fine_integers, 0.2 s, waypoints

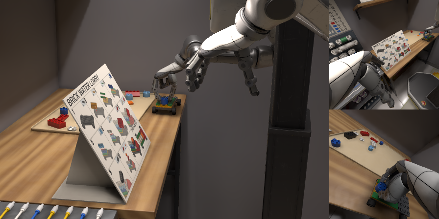R 370 -309 67, -1 4 -100, 100 2 -1, 22, tips 15 30 134, 26 70 136, 6 68 135, -11 46 60. L 30 500 345, -7 -33 -94, -98 19 0, 104, tips 9 10 133, 25 -112 135, 6 -113 135, -11 -113 131. Base. Camera -87 1430 578, 24 -92 -30, -97 -26 2
36959,-30912,6711,-21702,-22201,-303,2215,1523,3021,13394,2634,6960,13575,639,6753,13469,-1077,4646,5988,3005,49983,34517,18139,-22047,3144,10370,877,993,13309,2486,-11245,13485,647,-11257,13531,-1136,-11322,13129,0,0,0

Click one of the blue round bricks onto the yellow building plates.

36962,-30983,6627,-21702,-22202,-305,707,1923,6621,11895,2222,4645,12676,603,5174,12752,-1072,4562,6045,2988,49968,34524,18139,-22048,3141,10370,877,993,13309,2492,-11246,13485,647,-11258,13531,-1140,-11322,13130,12,2,2
